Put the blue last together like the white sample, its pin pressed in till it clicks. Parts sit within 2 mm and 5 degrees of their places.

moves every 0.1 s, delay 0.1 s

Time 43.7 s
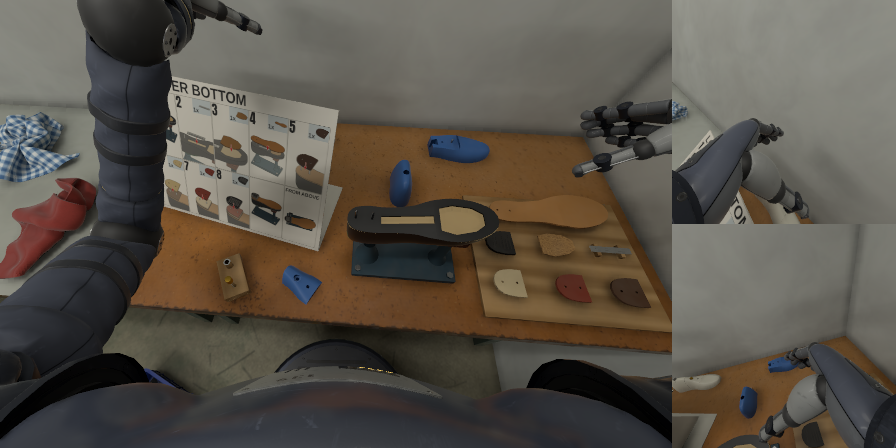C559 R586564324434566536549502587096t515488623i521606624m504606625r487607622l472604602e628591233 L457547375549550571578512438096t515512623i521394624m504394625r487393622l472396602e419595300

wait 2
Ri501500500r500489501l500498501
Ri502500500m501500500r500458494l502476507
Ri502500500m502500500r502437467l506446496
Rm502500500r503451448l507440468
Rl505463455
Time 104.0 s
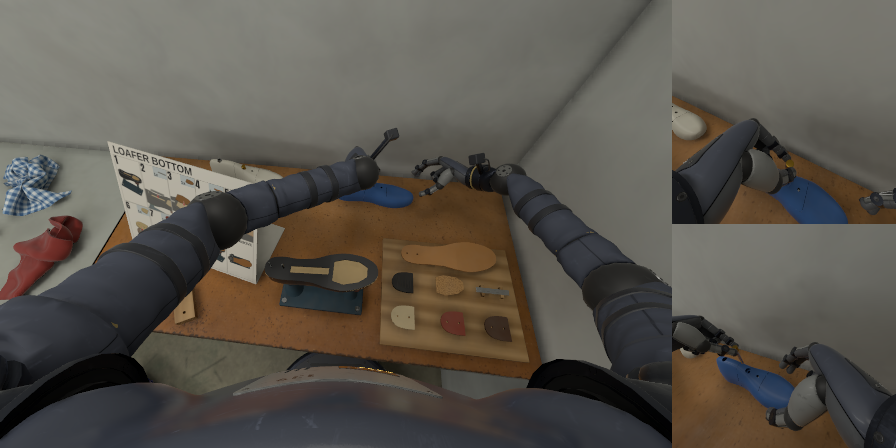C559 R560653379430571495493500600060t515509624i524585626m507585625r490540566l479539560e608598281 L525647390553579531557495418003t515468625i516445626m506456564r490457557l478458551e449590309

L497501508499516507500
L507508505500516507500
L513514500500515506500
L512518499500512505500
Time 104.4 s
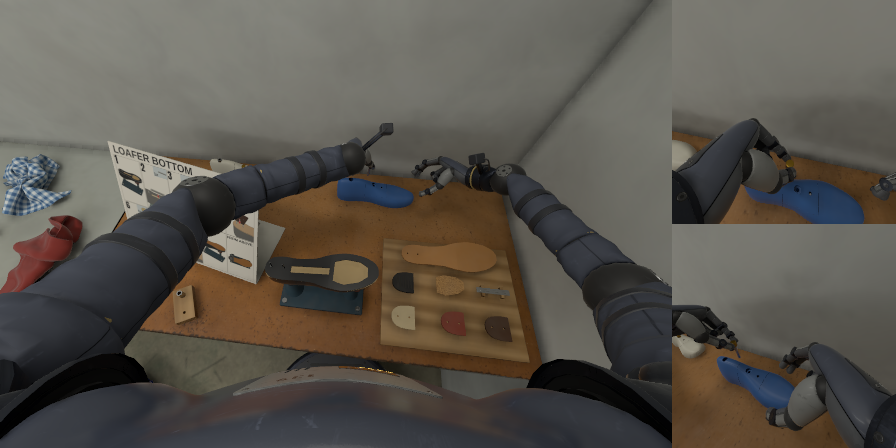C559 R560653379430571495493500600060t515509624i524585626m507585625r490540566l479539560e608598281 L525649393550585518537498407003t515468625i516445626m506456564r490457557l478458551e451587310

L508517499500507502500t501489497i502511497m500500499
L503512500500503501500t501488496i502512496r500500499l501500500
L499507499t501489497i502511496
Lt500493498i501508497
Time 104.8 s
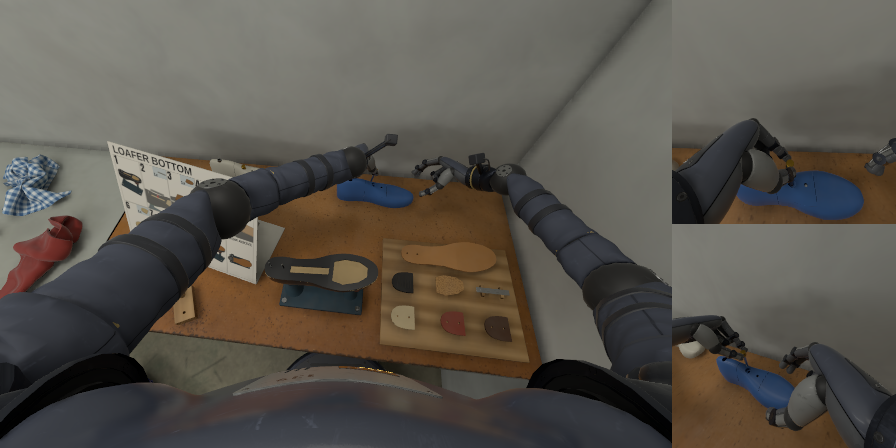C559 R560653379430571495493500600060t515509624i524585626m507585625r490540566l479539560e608598281 L528655392548587513528499404002t515468625i516445626m506456564r490457557l478458551e456588309

Lt501494498i501506498m500500502r500501501l501501501
L500500500m500500503r500501502l501501502
R500501500 L500499500t501493498r500501503
R503505502499501501500 L500495500m500500502l500501502
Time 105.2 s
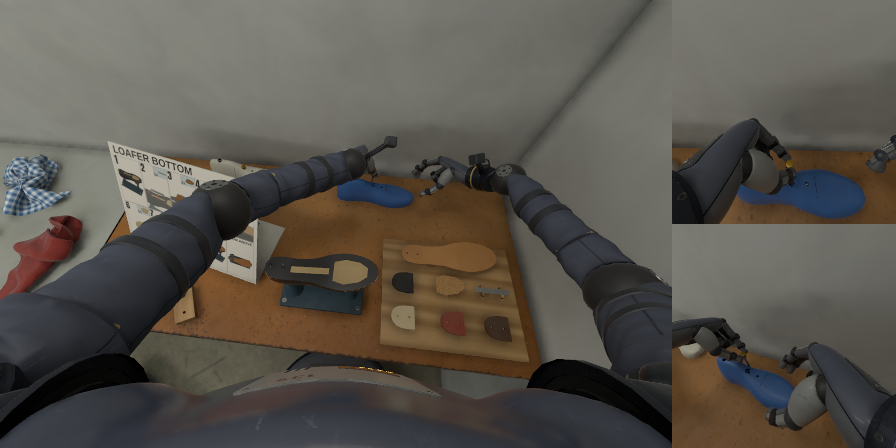C559 R560653379430571495493500600060t515509624i524585626m507585625r490540566l479539560e608598281 L528656392548587513528499404003t515468624i517445626m506456566r490458558l479459553e455588309

R505509505499502502500 L500491499500500499500
R507511506500505506500 L500488496500498496500
R508512506501508509500 L500489493499496495500
R507511503501511512500 L500496493499497495500e490501500
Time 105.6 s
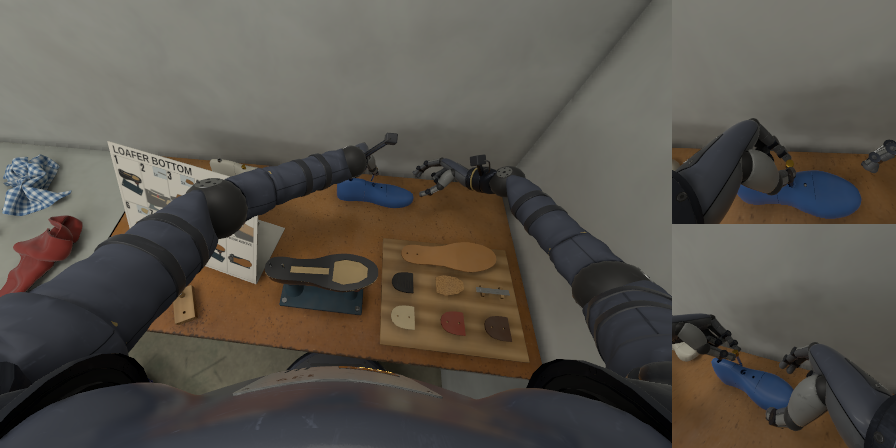C559 R563657381425566498498500600060t515509624i524585626m507585625r490540566l479539560e603602282 L528652391551585514530498405003t515468624i517445626m506456567r490459560l478460554e451588309

R505508502501513513500 L500503495499498496500
R504508501501514513500 L500504497
R504507502502514513500
R503507501503514512500
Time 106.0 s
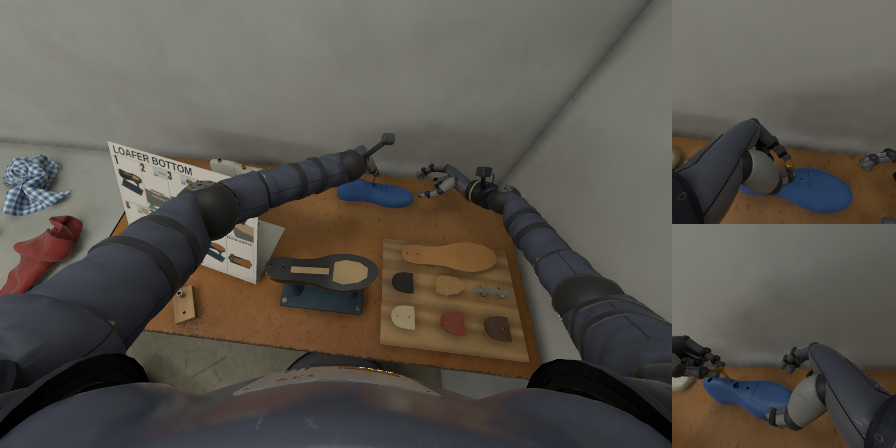C559 R564660383415551514517501599060t515509624i524585626m507585625r490540566l479539560e598608278 L528652389554583515532496405003t515468624i517445626m506456567r490459560l478460554e450589309

R503508500503515510500
R502508499503517508500
R500507497503518506500
R498505494502518503500
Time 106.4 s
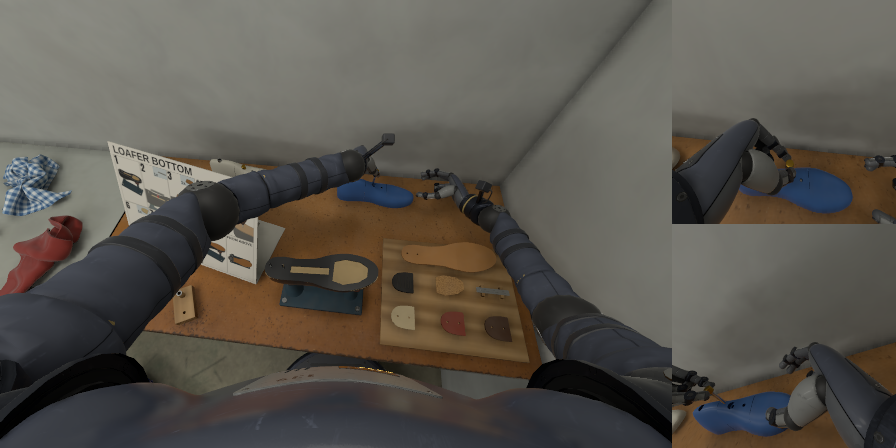C559 R566663384415538537540500592060t515509624i524585626m507585625r490540566l479539560e592616269 L528652389554583515532496405003t515468624i517445626m506456567r490459560l478460554e450589309

R497503492501518501500
R495500491499518498500
R494497491497518496500
R493495491496517495500e526489494 Lt502493499
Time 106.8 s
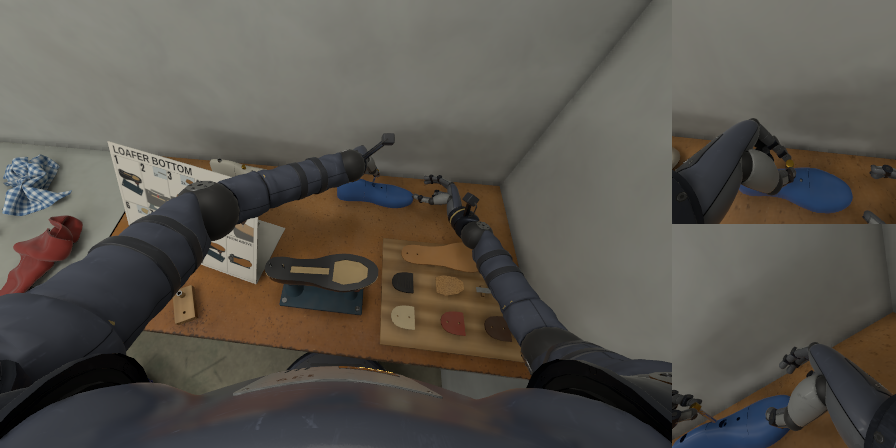C559 R565664381428538558563500578060t515509624i524585626m507585625r490540566l479539560e594619259 L528652389554583515532496405003t515468624i517445626m506456567r490459560l478460554e450589309

R494497491494517494500e521489501
R493498490493515494500e512493503
R492498488493513495500
R493498488495508496500
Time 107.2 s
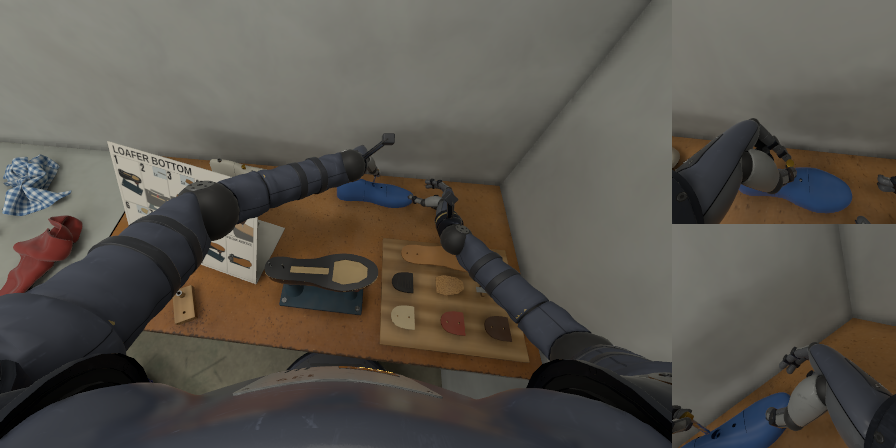C559 R563662377447549569579500561060t515509624i524585626m507585625r490540566l479539560e600616259 L528652389554583515532496405003t516468625i517444626m506456567r490459560l478460554e450589309

R494499489497504498500
R497500493
hold
R500499501500500500500
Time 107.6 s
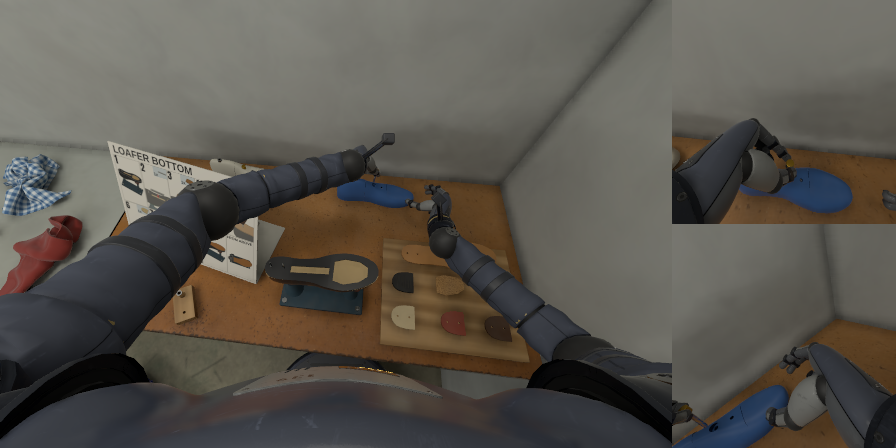C559 R561662373452553570583500556060t515509624i524585626m507585625r490540566l479539560e600616258 L528652389554583515532496405003t516468625i517444626m506456567r490459560l478460554e450589309

hold
hold
L499500500501500498500
R500500500 L499500500502500497500
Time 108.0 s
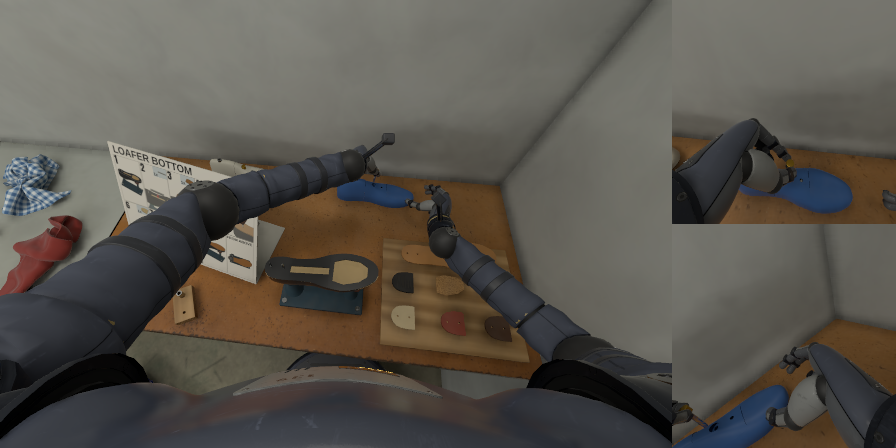C559 R561662373452553570583500556060t515509624i524585626m507585625r490540566l479539560e600616258 L528652389554583515532496405003t516468625i517444626m506456567r490459560l478460554e450589309

L499501500503500496500
L499502499504500496500
L499504499503500496500
L499504499502500497500
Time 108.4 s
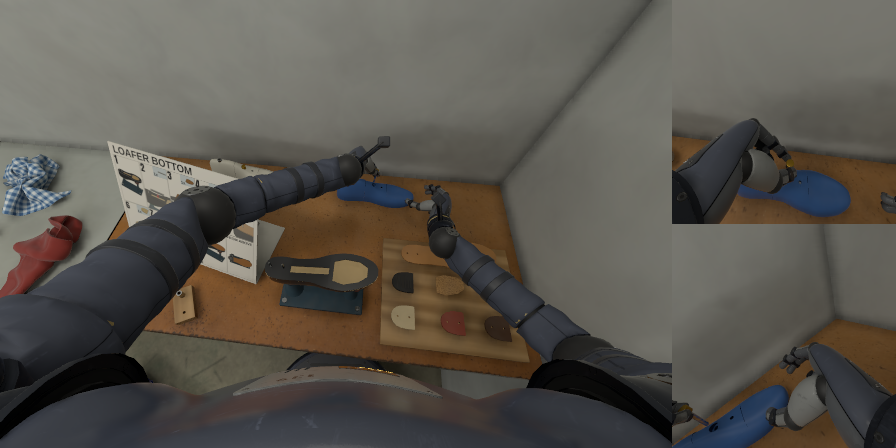C559 R561662373452553570583500556060t515509624i524585626m507585625r490540566l479539560e600616258 L528653389559579519532499405003t516468625i517444626m506456567r490459560l478460554e448592307

L499504500
L500504500
hold
hold
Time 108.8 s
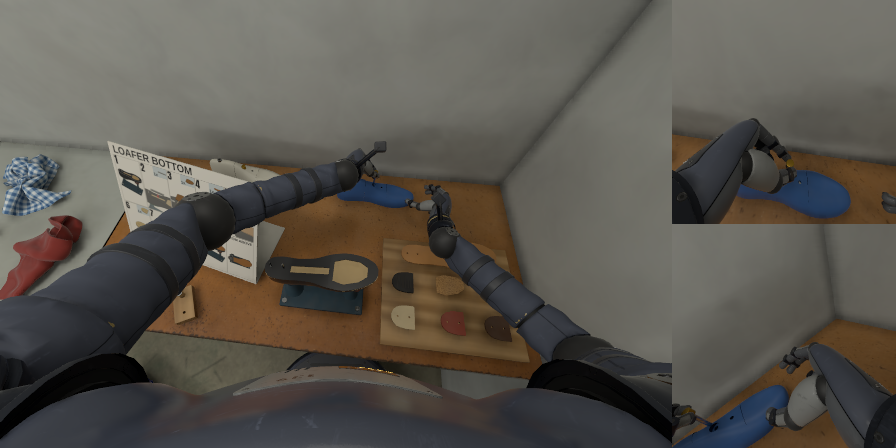C559 R561662373452553570583500556060t515509624i524585626m507585625r490540566l479539560e600616258 L528654389560577520532499405003t516468625i517444626m506456567r490459560l478460554e448593307

hold
L500500500
L500501500
L500503500499500499500
L500504500
L500504500499500499500
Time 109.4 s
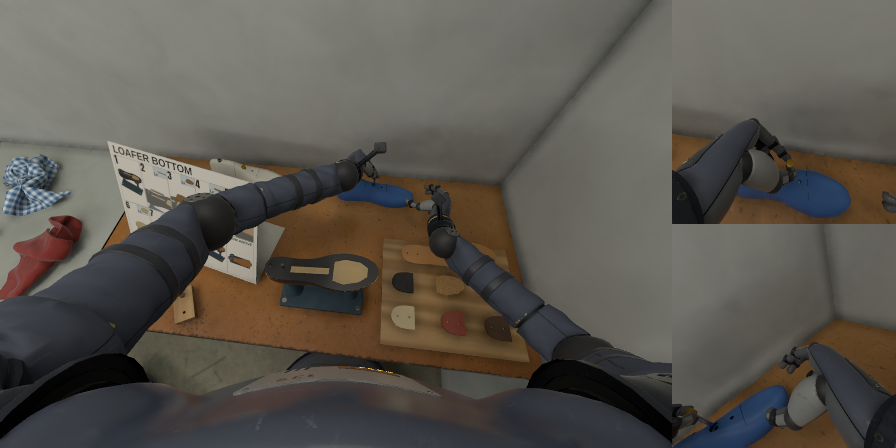C559 R561662373452553570583500556060t515509624i524585626m507585625r490540566l479539560e600616258 L528655389561577519532498405003t516468625i517444626m506456567r490459560l478460554e448594306

L500505499
L499505499
L499505500
L500504500
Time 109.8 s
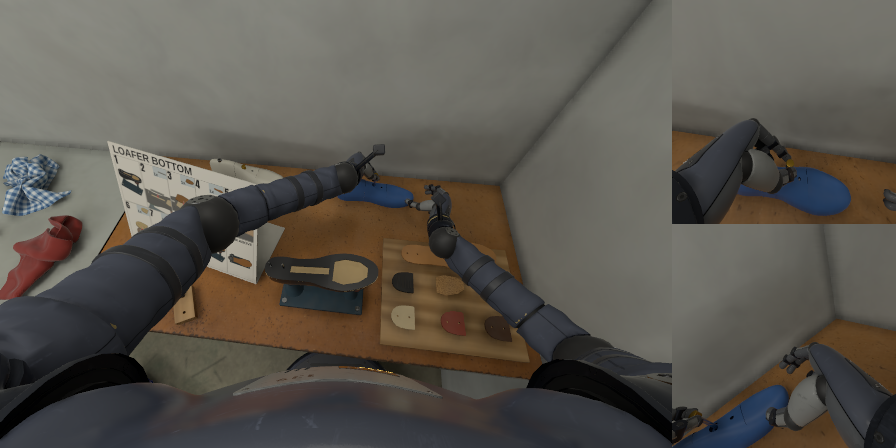C559 R561662373452553570583500556060t515509624i524585626m507585625r490540566l479539560e600616258 L528657389561577518532497405003t516468625i516444626m506456567r490459560l478460554e449594306

L500503500
hold
hold
hold
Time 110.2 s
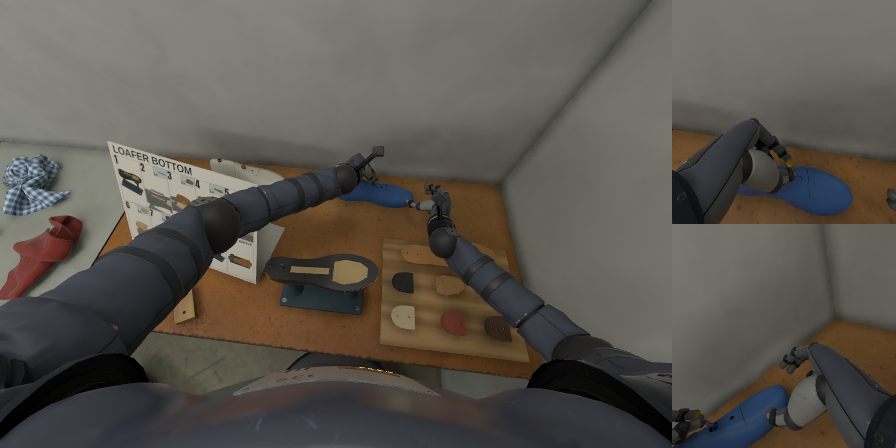C559 R561662373452553570583500556060t515509624i524585626m507585625r490540566l479539560e600616258 L528658389561577518532497405003t516468625i516444626m506456567r490459560l478460554e450595306

L500502500
L500505500
L500508500
L500509499
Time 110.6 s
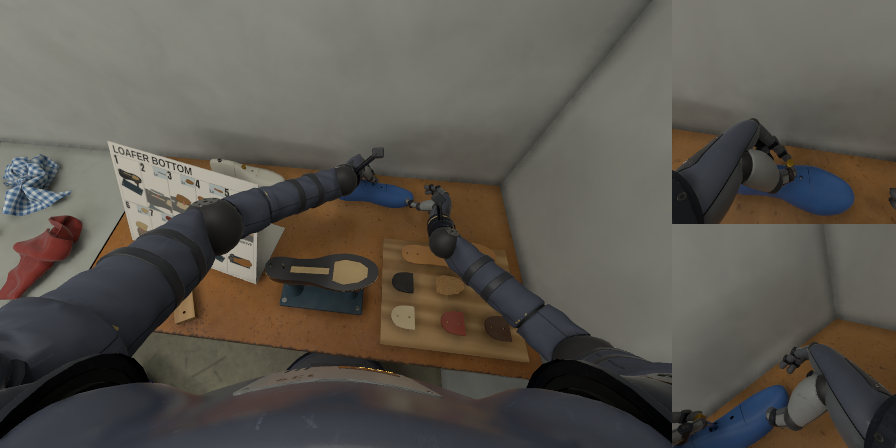C559 R561662373452553570583500556060t515509624i524585626m507585625r490540566l479539560e600616258 L528661389561577518532497405003t516468625i516444626m506456567r490459560l478460554e451595305

L500509500
L500508500
L500505500t500493498
L500503500
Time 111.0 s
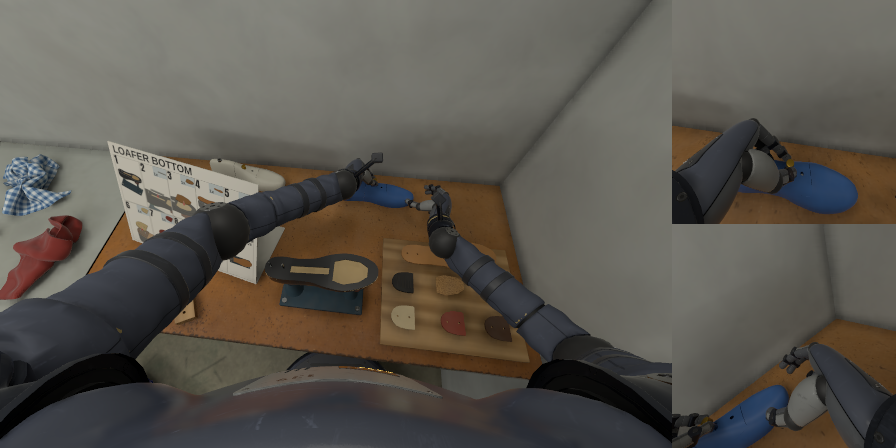C559 R561662373452553570583500556060t515509624i524585626m507585625r490540566l479539560e600616258 L528664389561577518532497405003t516468625i516444626m506456567r490459560l478460554e454596304

hold
hold
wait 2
Lt499495499i500505499
Lt500498500i500502500
